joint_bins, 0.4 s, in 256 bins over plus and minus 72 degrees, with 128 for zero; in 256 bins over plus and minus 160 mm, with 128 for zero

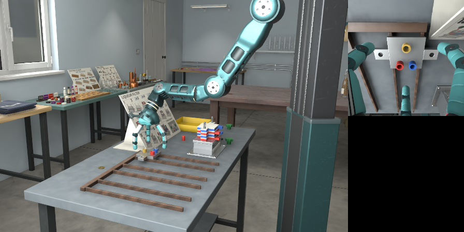R joints 32 26 63 38 -75 107, 511 -189 870, 0 0 -100, -81 -58 0, 128, tips 0 -72 153, 63 36 152, -63 36 153. Torso joints 799. Base. Camera 455 1225 1316, -4 -97 -22, -100 3 1

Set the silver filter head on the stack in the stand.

128 131 106 132 143 115 175 128 138 128 116 121 128 138 123 128 128 128 128 128
